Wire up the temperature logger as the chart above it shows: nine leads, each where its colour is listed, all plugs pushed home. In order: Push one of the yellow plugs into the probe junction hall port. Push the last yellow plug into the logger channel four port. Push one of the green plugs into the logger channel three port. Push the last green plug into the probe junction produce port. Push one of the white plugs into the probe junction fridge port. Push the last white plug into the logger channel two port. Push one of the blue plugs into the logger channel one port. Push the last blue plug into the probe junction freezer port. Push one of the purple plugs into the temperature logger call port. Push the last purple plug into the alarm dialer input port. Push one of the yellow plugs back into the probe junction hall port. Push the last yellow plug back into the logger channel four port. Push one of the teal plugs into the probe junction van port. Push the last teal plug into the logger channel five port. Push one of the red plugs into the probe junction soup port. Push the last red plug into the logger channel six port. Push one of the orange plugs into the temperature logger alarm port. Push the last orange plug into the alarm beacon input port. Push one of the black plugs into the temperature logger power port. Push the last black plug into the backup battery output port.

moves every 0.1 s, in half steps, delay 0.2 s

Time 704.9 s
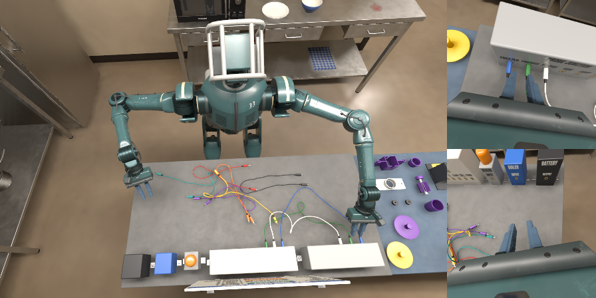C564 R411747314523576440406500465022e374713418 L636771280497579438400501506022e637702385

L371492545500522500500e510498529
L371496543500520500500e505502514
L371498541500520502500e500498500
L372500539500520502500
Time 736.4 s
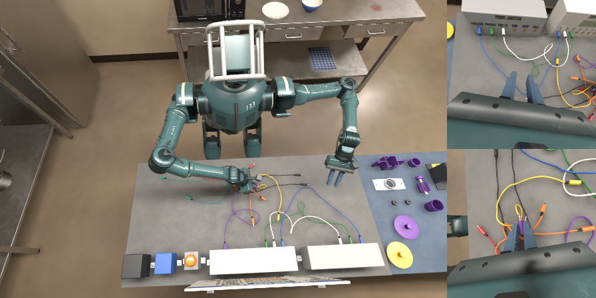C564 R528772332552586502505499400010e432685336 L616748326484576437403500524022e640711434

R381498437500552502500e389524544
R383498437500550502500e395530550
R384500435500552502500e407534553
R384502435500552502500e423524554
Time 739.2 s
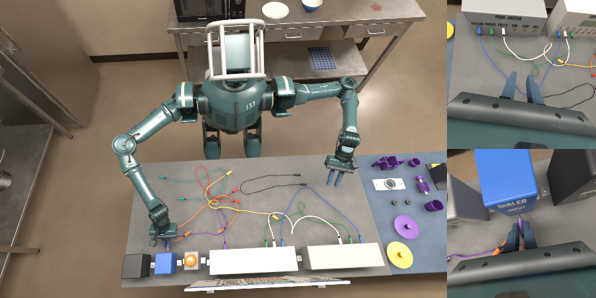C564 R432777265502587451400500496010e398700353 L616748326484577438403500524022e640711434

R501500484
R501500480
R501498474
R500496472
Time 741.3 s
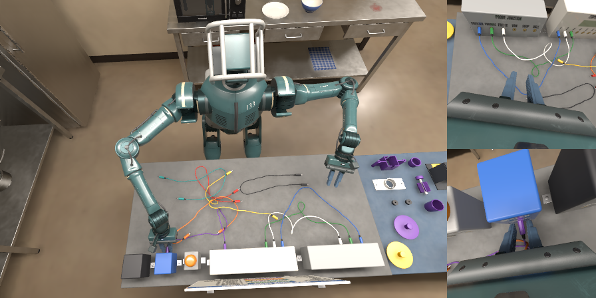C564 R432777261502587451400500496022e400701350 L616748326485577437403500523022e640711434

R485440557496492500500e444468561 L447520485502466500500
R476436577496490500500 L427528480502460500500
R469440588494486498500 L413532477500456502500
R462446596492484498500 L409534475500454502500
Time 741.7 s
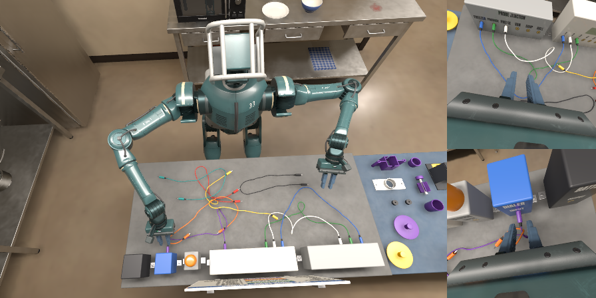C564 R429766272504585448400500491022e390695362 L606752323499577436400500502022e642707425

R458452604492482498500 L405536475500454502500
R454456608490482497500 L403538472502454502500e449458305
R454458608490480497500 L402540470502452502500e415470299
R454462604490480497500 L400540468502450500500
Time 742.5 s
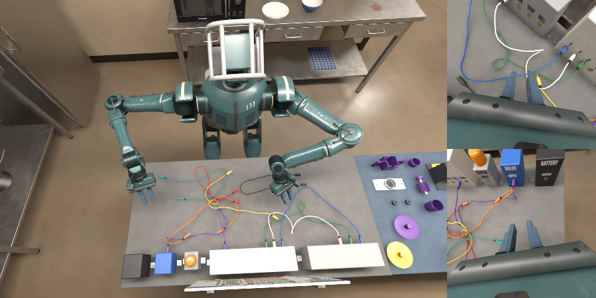C564 R412749312521577440406499467022e374711415 L566767311540576450422500438022e613701355

R498500506 L429538476502460502500
L453534481500470500500
L477524487500480500500
L490512493
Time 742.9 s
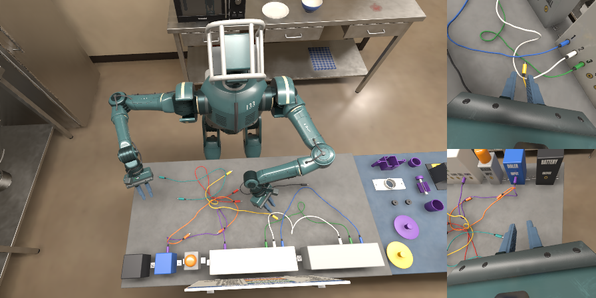C564 R411748314522576440406500465022e374713418 L551775306553576464444500417022e591710343

L498502498500498502500
hold
hold
L515502489500502500500
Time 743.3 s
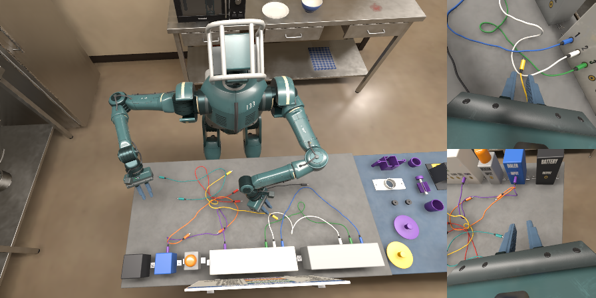C564 R411748314522577440406500465022e374713418 L549777305554577466447500415022e589711342

L531508478500504500500
L540520472500504500500
L538530472500504500500e518504507
L527536482e510508505
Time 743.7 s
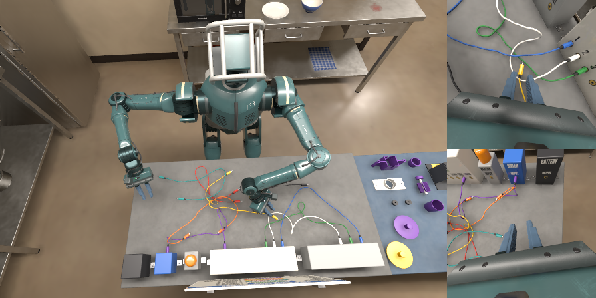C564 R411748314522577440406500465022e374713418 L555779301554577465446500416022e592711343

L517538489
L506532496
L502520498
L500510500
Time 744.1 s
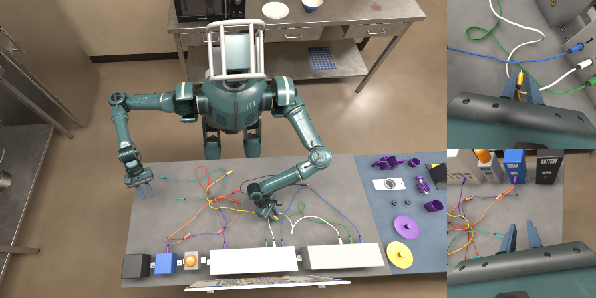C564 R411748314522577440406500465022e374713418 L559786299554577465445500417022e593714344

hold
hold
L500500500498500500478
hold
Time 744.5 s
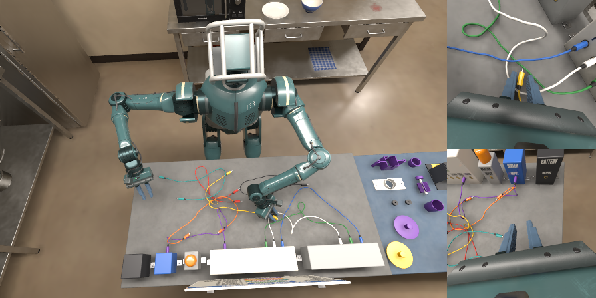C564 R411748314522577440406500465022e374713418 L559788299553577465445500417022e593714344

L502500500500500500500
hold
hold
hold
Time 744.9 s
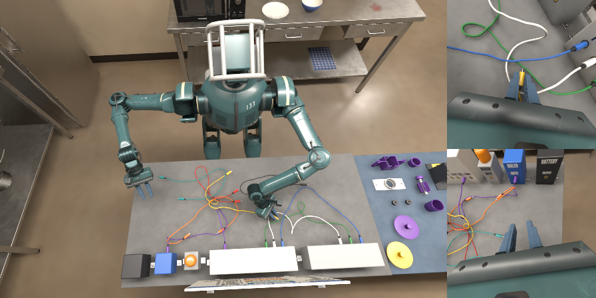C564 R411748314522577440406500465022e374713418 L559788299553577464445500417011e593714344

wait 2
L477488515500502498500
L454470531498504498500
L435436542494506492500
L435404542491510487500e455452481
Re500500502 L448376533487514483500e449402483
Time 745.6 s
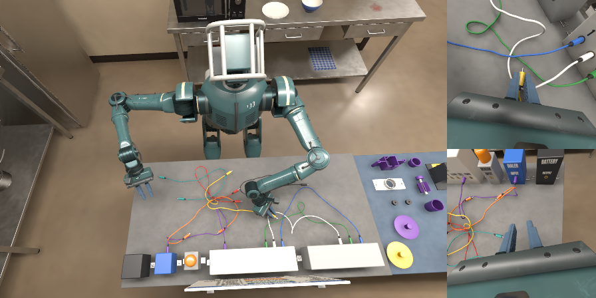C564 R411748314522577440406500465022e374713418 L553783303554575462443499418011e589712343

L467360520485516479500e448358493
L485350509483516477500e449332513
L496348502483516479500e458330536
L502350496483516481500e475350553
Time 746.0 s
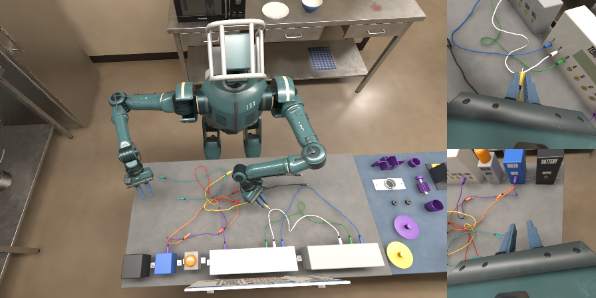C564 R411748314522577440406500465022e374713418 L543761308557566451436499424011e581695340

R500500500 L506352494483516481500e488372563
L508350492481514481500e498388570
L508348492481514483500e503396580
L508352492481512485500e513416579
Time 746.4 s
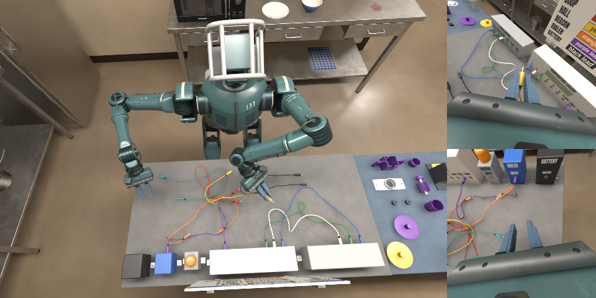C564 R411748314522577440406500465022e374713418 L543725307559548435426500433011e576658354

L509352490481512485500e524436571
L507348490481512487500e528450566
L506350492483510487500e528458564
L506350494483510489500e524466562
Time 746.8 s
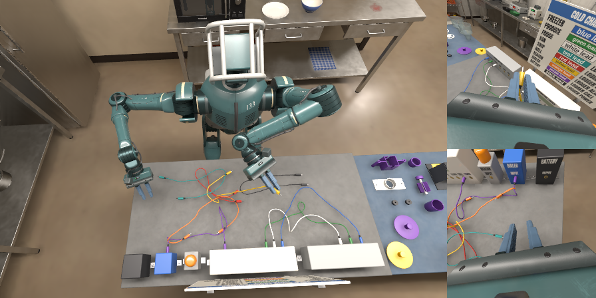C564 R411748314522577440406500465022e374713418 L545694306557532424420500440011e580643370

L504352494483510489500e525478550
L504358494484508491500
L504372494486506491500
L500386496488504493500
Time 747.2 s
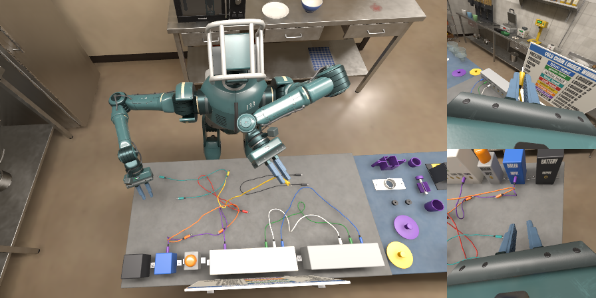C564 R411748314522577440406500465022e374713418 L546662305554519418416500445011e585637380

L500400498490504493500
L500412500492504496500
L500422500492502496500
L500430500492502496500e489488517
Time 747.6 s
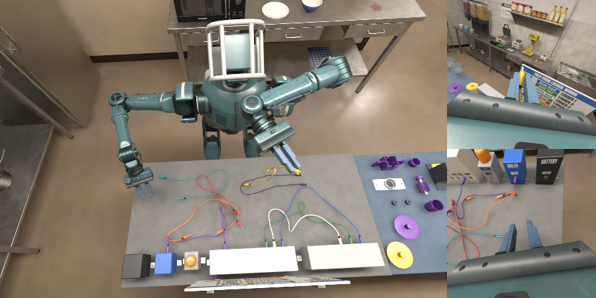C564 R411748314522577440406500465022e374713418 L547639304552511415415500448011e586635385

L498436500e489490513
L500438500494502498500e494500496
L500440500494500498500e495504490
L500440498494500498500
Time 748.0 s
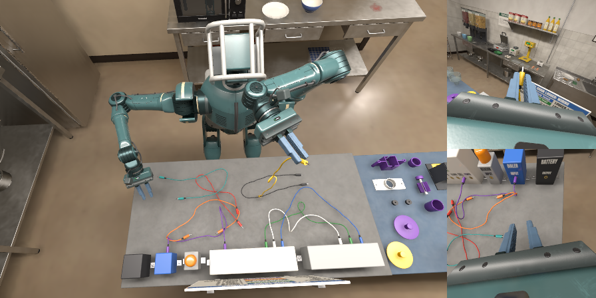C564 R411748314522577440406500465022e374713418 L547624304551506414414500449011e584634387

L498438500496500498500
L498434502496500498500
L498430500494500496500
L500422500494500496500
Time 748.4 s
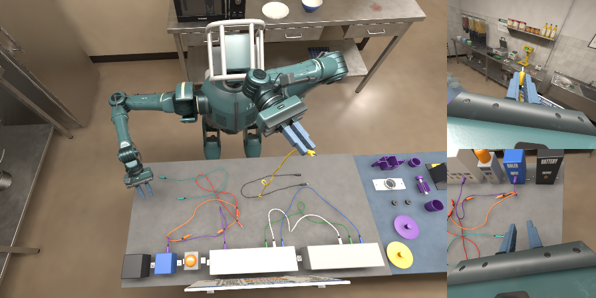C564 R411748314522577440406500465022e374713418 L547611304551503414414500449011e580633387

L500416502494500498500
L498416502494498498500
L498428500
L498458500
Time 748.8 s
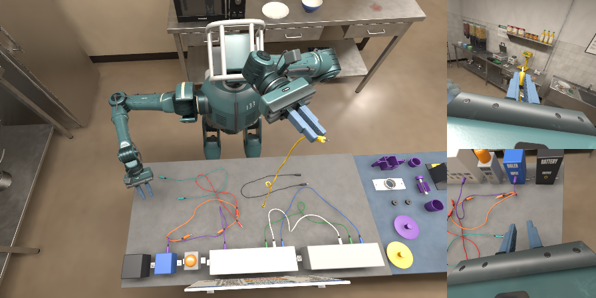C564 R411748314522577440406500465022e374713418 L547595304552499414414500448011e572632387

L502484500
L502498500
hold
hold
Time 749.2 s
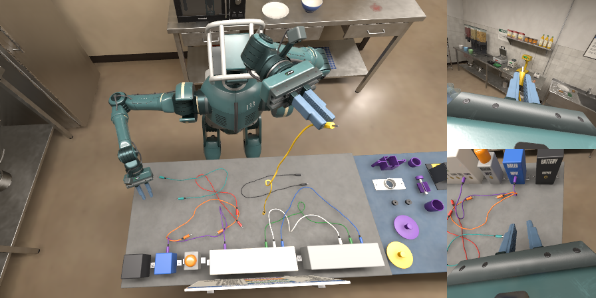C564 R411748314522577440406500465022e374713418 L546587304552498415415500448011e568632387

hold
hold
hold
hold
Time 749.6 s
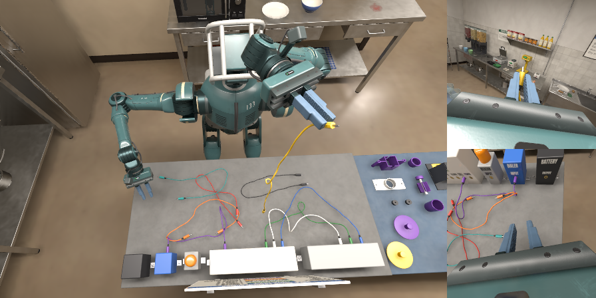C564 R411748314522577440406500465022e374713418 L546587304552498415415500448011e568632387

hold
hold
L500506500
L500534500
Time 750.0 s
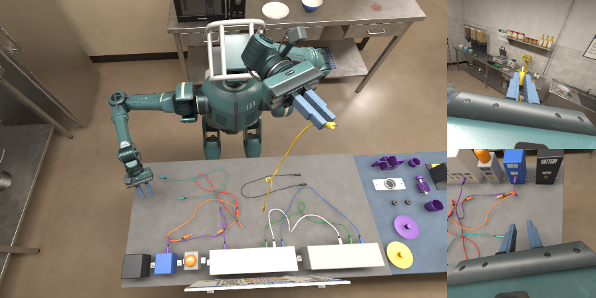C564 R411748314522577440406500465022e374713418 L546587304552498415415500448011e568632387

L502568498e553508491
L506608496502502502500e571516484
L510634495506502504500
L516646493510504505500
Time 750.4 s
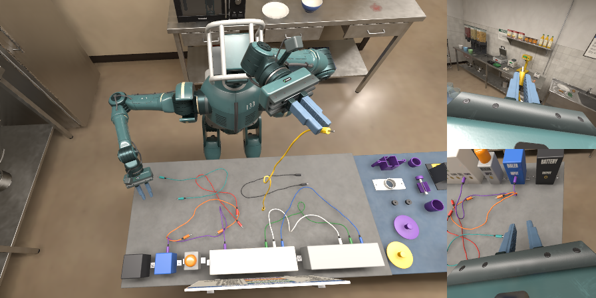C564 R411748314522577440406500465022e374713418 L546597304552497415414500448011e578633385

L519650491512506505500
L525654485514506507500
L529650484516508509500e559538479
L533648484518510509500e561542483
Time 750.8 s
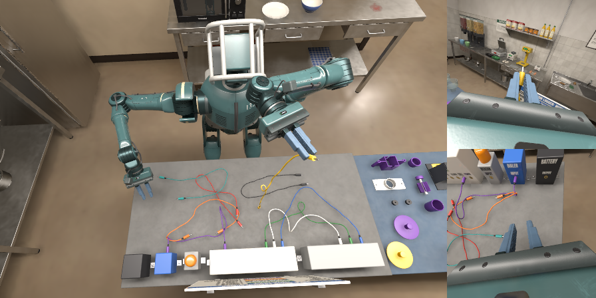C564 R411748314522577440406500465022e374713418 L550628302548503413412500452011e593640381

L535648484520512509500e563548482
L539646482522512509500e563554482
L541644480523514509500e565560488
L543644482525514509500e566566494
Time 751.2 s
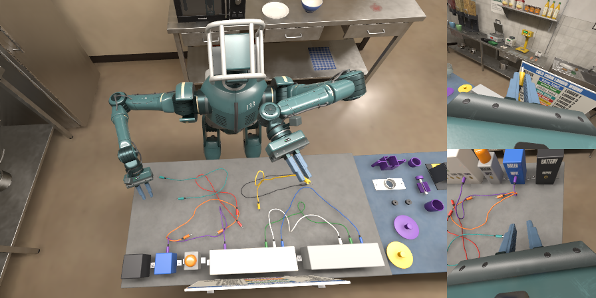C564 R411748314522577440406500465022e374713418 L557659299541517410409500459011e606650377

L545642483525514509500e564570498
L547644483525514509500e562570504
L547642483525516509500e558572509
L547644483526516507500e553572513
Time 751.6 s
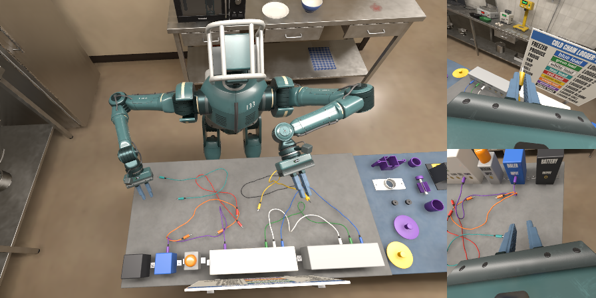C564 R411748314522577440406500465022e374713418 L566689295530536412405500468011e619664376

L547642483526516505500e545570513
L545642483526516505500e537564512
L545642483526516505500e527558510
L543642482524514505500e522562503
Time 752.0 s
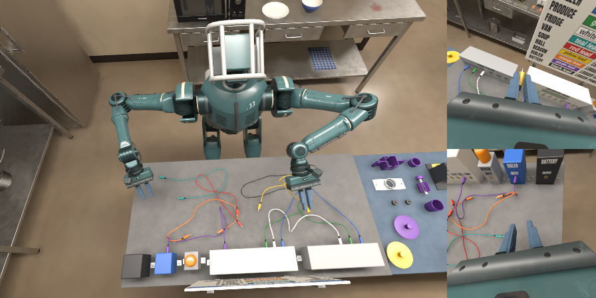C564 R411748314522577440406500465022e374713418 L576720291518554417402500479011e629679379

L539642480522512503500e516566495
L538642474520512503500e503558482
L534638468516510501500e495556476
L526620461512508501500
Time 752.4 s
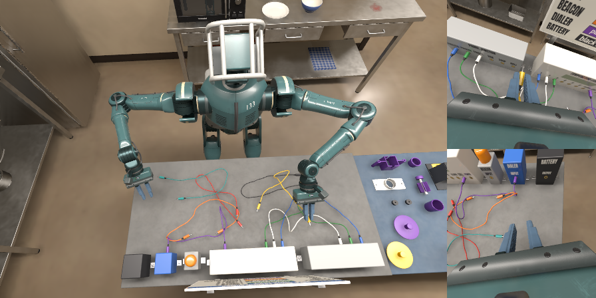C564 R411748314522577440406500465022e374713418 L584747288509566426401500488011e632688379

L516598459510506501500
L508564458
L504538464
L501514476
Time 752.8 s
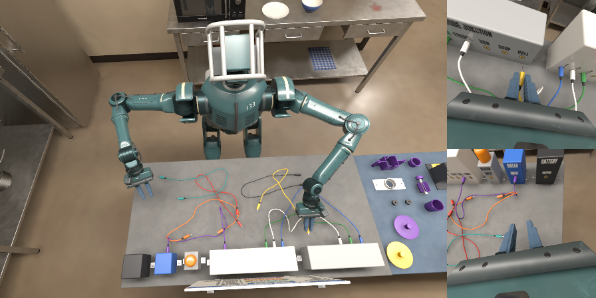C564 R411748314522577440406500465022e374713418 L590775280504574433400500495011e628700370

hold
hold
hold
L502500492
